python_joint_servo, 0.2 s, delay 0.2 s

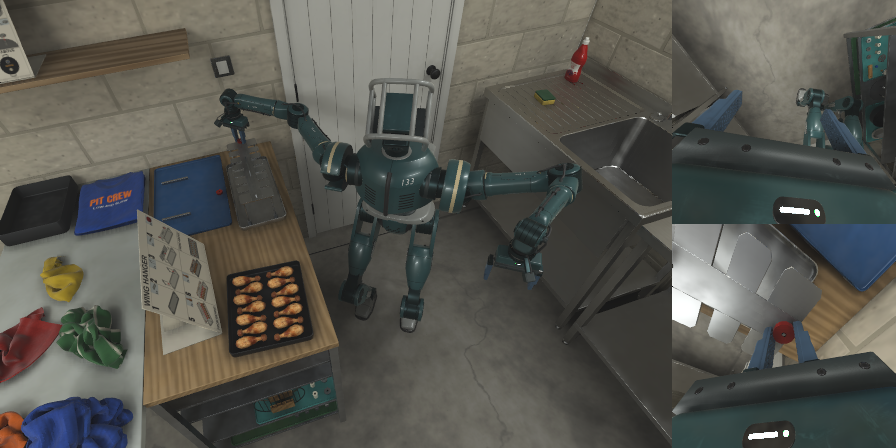R joints 78 138 -75 55 -86 100 -75, -138 -747 979, 0 -1 -100, -12 -99 1, 27. L joints -1 111 16 110 115 -95 24, 351 411 1026, 0 0 -100, 0 -100 0, 110. Torso joints 307. Base. Camera 1111 195 1998, -63 -26 -73, -32 95 -6
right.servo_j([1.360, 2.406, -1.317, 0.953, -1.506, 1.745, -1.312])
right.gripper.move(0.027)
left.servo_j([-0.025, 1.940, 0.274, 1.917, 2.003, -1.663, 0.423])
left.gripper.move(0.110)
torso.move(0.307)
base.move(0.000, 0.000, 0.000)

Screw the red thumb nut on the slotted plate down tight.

right.servo_j([1.341, 2.404, -1.327, 0.945, -1.482, 1.737, -0.412])
right.gripper.move(0.015)
left.servo_j([-0.025, 1.943, 0.276, 1.914, 2.006, -1.665, 0.421])
torso.move(0.306)
